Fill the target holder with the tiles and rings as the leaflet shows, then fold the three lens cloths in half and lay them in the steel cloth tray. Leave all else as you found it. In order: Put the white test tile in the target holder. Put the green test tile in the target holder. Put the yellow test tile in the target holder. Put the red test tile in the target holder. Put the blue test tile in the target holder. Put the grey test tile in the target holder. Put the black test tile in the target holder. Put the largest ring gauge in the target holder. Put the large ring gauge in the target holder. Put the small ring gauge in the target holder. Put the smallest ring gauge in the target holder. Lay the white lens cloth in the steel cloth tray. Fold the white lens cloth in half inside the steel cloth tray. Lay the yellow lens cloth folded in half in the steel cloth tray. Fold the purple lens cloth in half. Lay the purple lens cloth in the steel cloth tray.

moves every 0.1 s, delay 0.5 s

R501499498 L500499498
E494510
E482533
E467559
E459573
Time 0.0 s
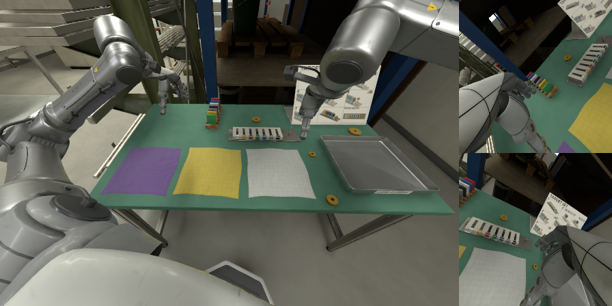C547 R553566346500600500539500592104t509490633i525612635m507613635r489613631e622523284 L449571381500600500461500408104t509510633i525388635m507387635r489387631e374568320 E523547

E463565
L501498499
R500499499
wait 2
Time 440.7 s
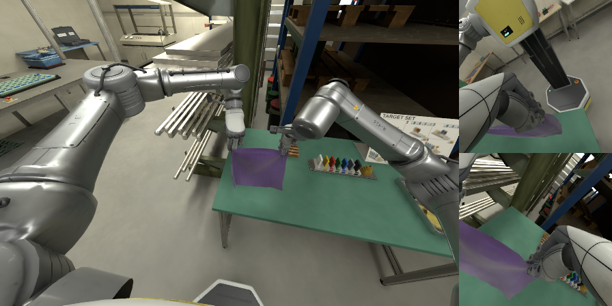C544 R550599357500600499519500598000t517544635i527553635m504552636r489546560e621573297 L501601364500600500484500599000t517459634i524451634m508449635r489453560e429537344 E510544

Rt502521492 Lt502481493
Rt502521492 Lt502481493
Rt502521492 Lt502481493
Rt502521491 Lt502481493
Rt502521491 Lt502481493
Rt502521491 Lt502481493
Rt502521492 Lt502481493
Rt502521492 Lt502481492
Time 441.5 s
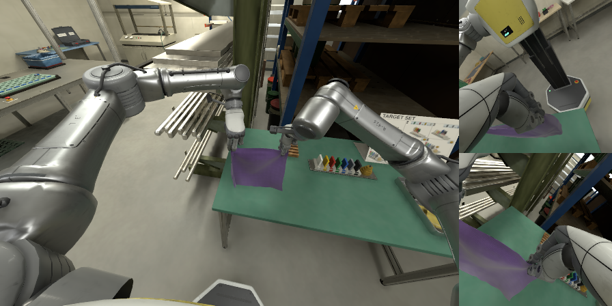C544 R550599357500600499519500598000t517544635i527553635m504552636r489546560e621573297 L501601364500600500484500599000t517459634i524450634m508449635r489453560e429537344 E510544

Rt502521492 Lt502481492
Rt502521492 Lt502481493
Rt502521492 Lt502481493
Rt502521492 Lt502481493
Rt502521491 Lt502481493
Rt502521491 Lt502481493
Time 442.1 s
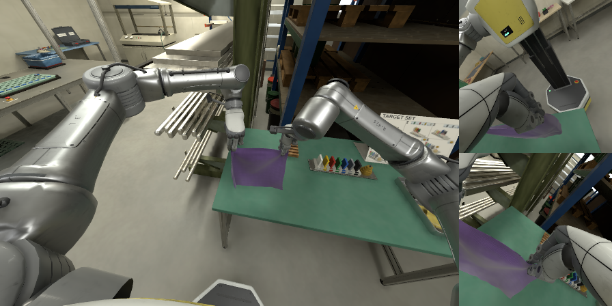C544 R550599357500600499519500598000t517544635i527553635m504552636r489546560e621573297 L501601364500600500484500599000t517459634i524451634m508449635r489453560e429537344 E510544

Rt502521491 Lt502481493
Rt502521492 Lt502481493
Rt502521492 Lt502481493 B500497500
Rt502521492 Lt502481493 B501492500
R501499498t502521492 Lt502481493 B502486500
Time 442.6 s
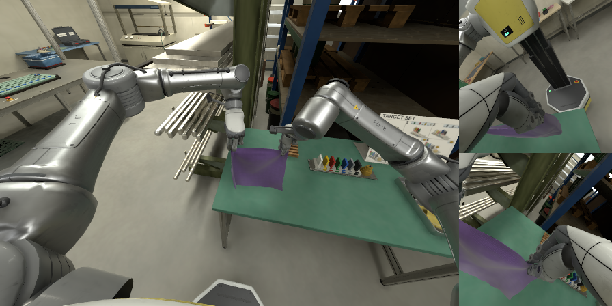C544 R550599357500600499519500598000t517544635i527553635m504552636r489546560e621573297 L501601364500600500484500599000t517459634i524450634m508449635r489453560e429537344 E510544

Rt502521492 Lt502481493 B503482499
Rt502521492 L503500498t502481493 B503477499
Rt502521491 Lt502481493 B504472499
Rt502521491 Lt502481492 B504468500
Rt502521491 Lt502481492 B505464499
Rt502521492 Lt502481493 B506460499
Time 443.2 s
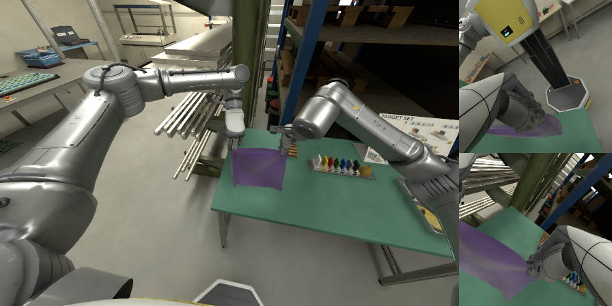C544 R550599357501600499519500598000t517544635i527553635m504552636r489546560e623573297 L501601364500600500484500599000t517459634i524450634m508449635r489453560e431537344 E510544

Rt502521492 Lt502481493 B506455499
Rt502521492 L501499499t502481493 B506451499
Rt502521492 Lt502481493 B507448499
Rt502521492 Lt502481493 B508444498
Rt502521492 Lt502481493 B508442498
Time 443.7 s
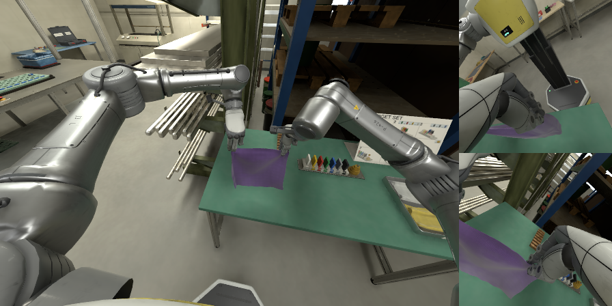C544 R550599357500600499519500598000t517544635i527553635m504552636r489546560e624573297 L501602364500600500484500599000t517459634i524451634m508449635r489453560e432537344 E510544

Rt502521491 Lt502481493 B508439498
Rt502521491 Lt502481493 B509436499
Rt502521491 Lt502481493 B509433499
Rt502521492 Lt502481493 B509431498
Rt502521492 Lt502481493 B510430498
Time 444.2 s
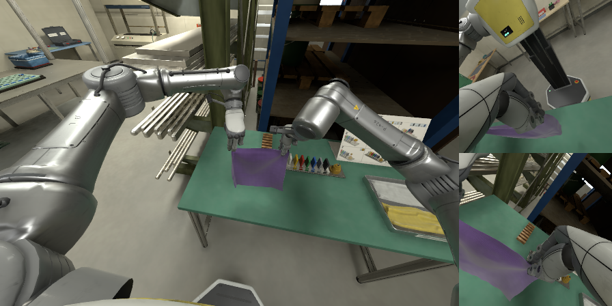C544 R550599357500600499519500598000t517544635i527553635m504552636r489546560e625573297 L501601364500600500484500599000t517459634i524450634m508449635r489453560e433537344 E510544

Rt502521492 Lt502481493 B510429498
Rt502521492 Lt502481492 B510427498
Rt502521492 Lt502481492 B510426498
Rt502521491 Lt502481493 B510426498
Rt502521491 Lt502481493 B510426498
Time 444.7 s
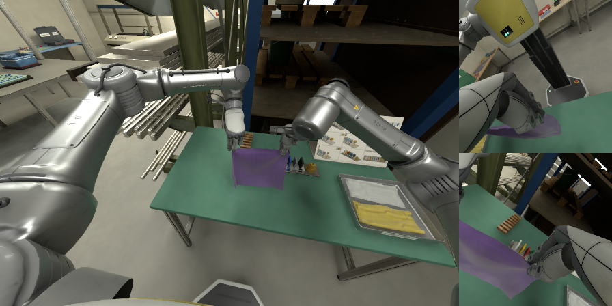C544 R550599357500600499519500598000t517544635i527553635m504552636r489546560e626573297 L501601364500600500484500599000t517459634i524450634m508449635r489453560e433537344 E510544

Rt502521491 Lt502481493 B510427498
Rt502521492 Lt502481493 B510427498
Rt502521492 Lt502481493 B510428498
Rt502521492 Lt502481493 B510428498
Rt502521492 Lt502481493 B509430498
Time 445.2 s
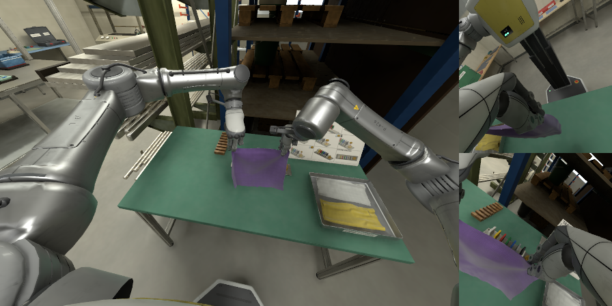C544 R550599357500600499519500598000t517544635i527553635m504552636r489546560e625573297 L501601364500600500484500599000t517459634i524451634m508449635r489453560e433537344 E510544

Rt502521492 Lt502481493 B509433499
Rt502521491 Lt502481493 B509434499
Rt502521491 L498499499500500499500t502481493 B509437498
Rt502521491 Lt502481493 B508440498
Rt502521492 Lt502481493 B508442499
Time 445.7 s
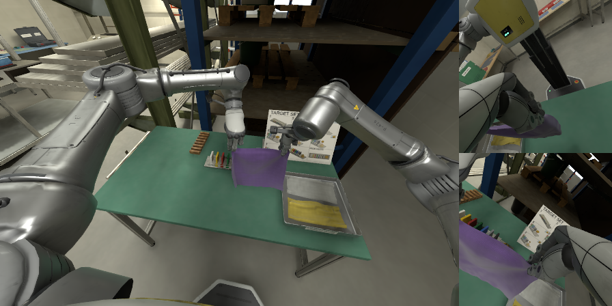C544 R550599357500600499519501598000t517544635i527553635m504552636r489546560e625573297 L501601364500600500484500599000t517459634i524450634m508449635r489453560e433537344 E510544

Rt502521492 Lt502481492 B508445499
Rt502521492 Lt502481492 B507449498
Rt502521492 Lt502481493 B506454499
Rt502521492 Lt502481493 B506457499
Rt502521492 Lt502481493 B505461499
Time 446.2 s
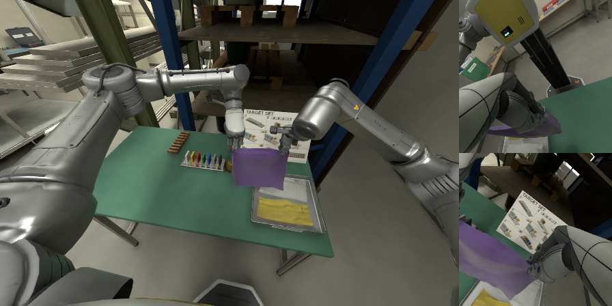C544 R550600357500600499519501598000t517544635i527553635m504552636r489546560e624573297 L501601364500600500484500599000t517459634i524450634m508449635r489453560e432537344 E510544

Rt502521491 Lt502481493 B505465499
Rt502521491 Lt502481493 B504470499
Rt502521491 Lt502481493 B503474499
Rt502521492 Lt502481493 B503479500
Rt502521492 Lt502481493 B503484500
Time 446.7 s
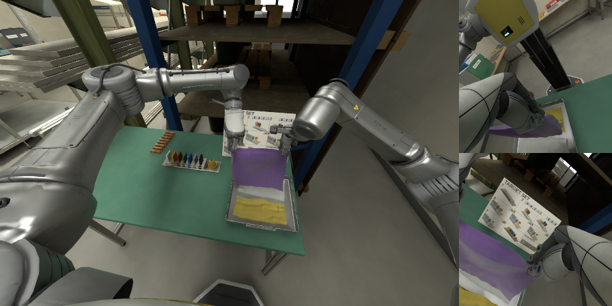C544 R550599357500600500519500598000t517544635i527553635m504552636r489546560e623573297 L501601364500600500484500599000t517459634i524451634m508449635r489453560e430537344 E510544

Rt502521492 Lt502481493 B502489500
Rt502521492 Lt502481493 B501493500
Rt502521492 Lt502481493
Rt502521492 Lt502481493
Rt502521491 Lt502481492
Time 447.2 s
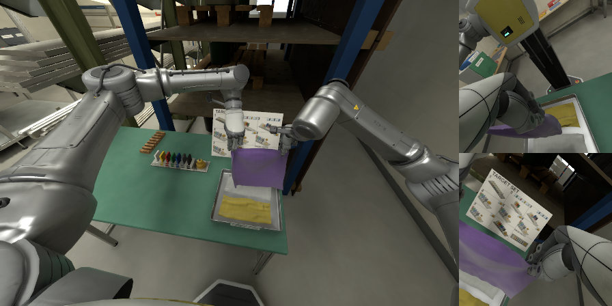C544 R550599357500600499519500598000t517544635i527553635m504552636r489546560e621573297 L500601364500600500484500599000t517459634i524451634m508449635r489453560e428537344 E510544

Rt502521491 Lt502481492
Rt502521491 Lt502481493
Rt502521492 Lt502481493
Rt502521492 Lt502481493
Rt502521492 Lt502481493
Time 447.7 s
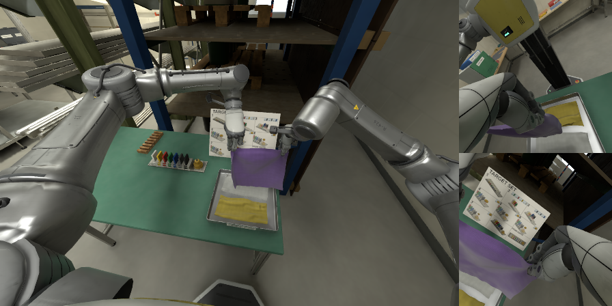C544 R550599357500600499519500598000t517544635i527553635m504552636r489546560e621573297 L501601364500600500484500599000t517459634i524450634m508449635r489453560e429537344 E510544

Rt502521492 Lt502481493
Rt502521492 Lt502481493
Rt502521492 Lt502481493
Rt502521491 Lt502481493
Rt502521491 Lt502481493
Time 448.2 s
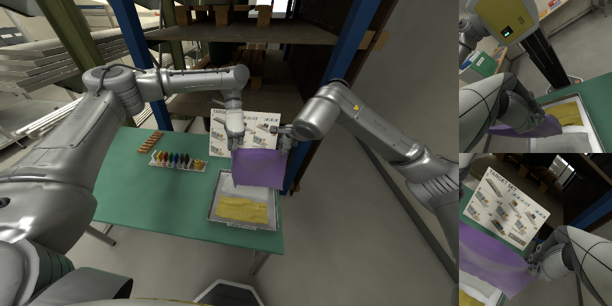C544 R550599357500600499519501598000t517544635i527553635m504552636r489546560e621573297 L501601364500600500484500599000t517459634i524450634m508449635r489453560e429537344 E510544

Rt502521491 Lt502481493
Rt502521492 Lt502481493
Rt502521492 Lt502481493
Rt502521492 Lt502481493
Rt502521492 Lt502481492
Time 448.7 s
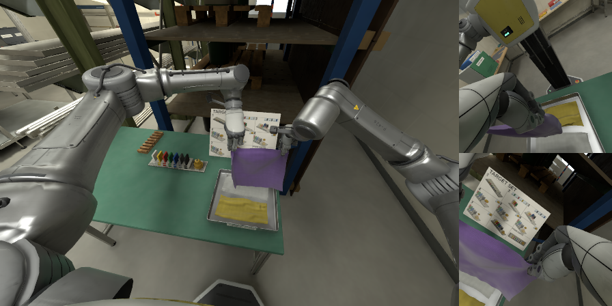C544 R550599357500600499519500598000t517544635i527553635m504552636r489546560e621573297 L501601364500600500484500599000t517459634i524450634m508449635r489453560e429537344 E510544

Rt502521492 Lt502481492
Rt502521492 Lt502481493
Rt502521491 Lt502481493
Rt502521491 Lt502481493
Rt502521492 Lt502481493
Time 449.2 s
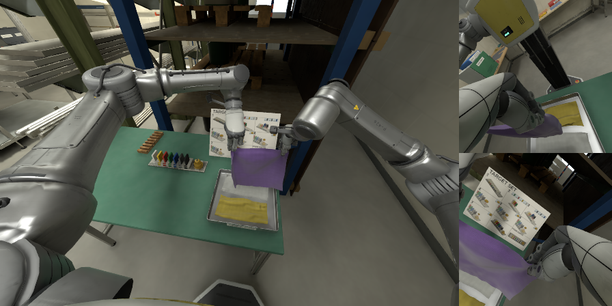C544 R550599357500600499519500598000t517544635i527553635m504552636r489546560e621573297 L501601364500600500484500599000t517459634i524450634m508449635r489453560e429537344 E510544

Rt502521492 Lt502481493
Rt502521492 Lt502481493
Rt502521492 Lt502481493
Rt502521492 Lt502481493
Rt502521492 Lt502481493
Rt502521491 Lt502481493
Rt502521491 Lt502481493
Rt502521492 Lt502481493
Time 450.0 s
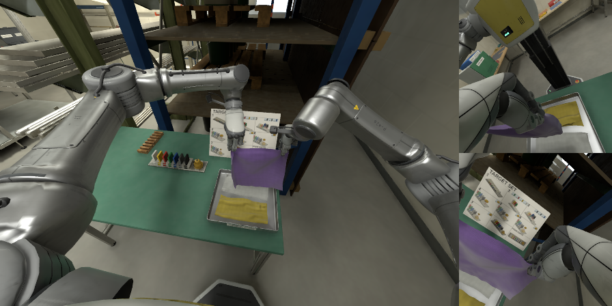C544 R550599357500600499519500598000t517544635i527553635m504552636r489546560e621573297 L501601364500600500484500599000t517459634i524451634m508449635r489453560e429537344 E510544

Rt502521492 Lt502481492
Rt502521492 Lt502481492
Rt502521492 Lt502481493
Rt502521492 Lt502481493
Rt502521492 Lt502481493
Rt502521491 Lt502481493
Rt502521491 Lt502481493
Rt502521492 Lt502481493
Rt502521492 Lt502481493
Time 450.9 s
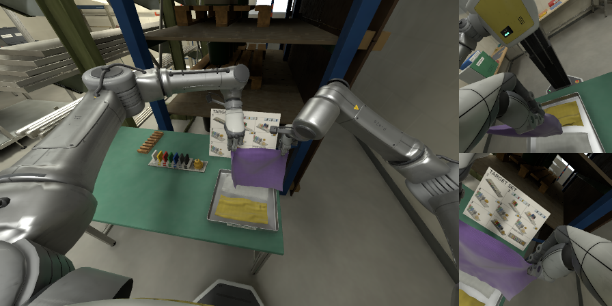C544 R550599357500600499519500598000t517544635i527553636m504552636r489546560e621573297 L501601364500600500484500599000t517459634i524451634m508449635r489453560e429537344 E510544

Rt502521492 Lt502481493
Rt502521492 Lt502481493
Rt502521492 Lt502481493
Rt502521492 Lt502481493
Rt502521492 Lt502481493
Rt502521492 Lt502481493
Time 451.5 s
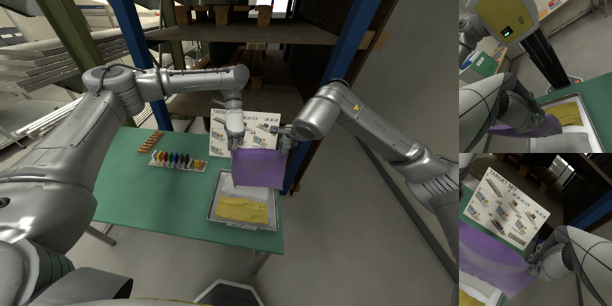C544 R550599357500600499519500598000t517544635i527553636m504552636r489546560e621573297 L501601364500600500484500599000t517459634i524451634m508449635r489453560e429537344 E510544

Rt502521492 Lt502481492
Rt502521492 Lt502481492
R499500500t502521492 L499500499500501500500t502481493
R499501501t502521491 L499500501t502481493
R499502502t502521491 L499501502500502500500t502481493
R499502504t502521492 L498501504500504500500t502481493
R499503506t502521492 L497502505500505500500t502481493
R498504507500499500500t502521492 L498502506500505500500t502481493
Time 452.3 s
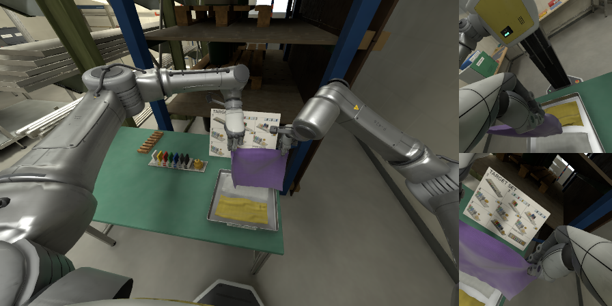C544 R550599357500600499519500598000t517544635i527553636m504552636r489546560e621573297 L501601364500600500485500599000t517459634i524451634m508449635r489453560e429538344 E510544

R498506508t502521492 L498503507500506500500t502481493
R499506508t502521492 L497503507501506500500t502481493
R499506508t502521492 L497503507501506501500t502481493
R498505509501499500500t502521492 L497503507500506501500t502481493
R498505509t502521492 L498503508500506500500t502481493
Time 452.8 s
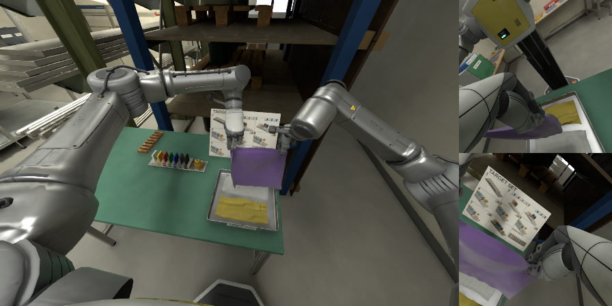C544 R550601359500600499520501598000t517544635i527553636m504552636r489546560e621574297 L500602366500600500490500599000t517459634i524451634m508449635r489453560e431539344 E510544

R498505508t502521491 L497503508501507500500t502480492
R498506508t502521491 L497503507501507500500t502480492
R499506509t502521492 L497503507500506500500t502481493
R498505509501499500500t502521492 L497503508500506500500t502481493
R498505509t502521492 L498504507501506501500t502481493e517502501
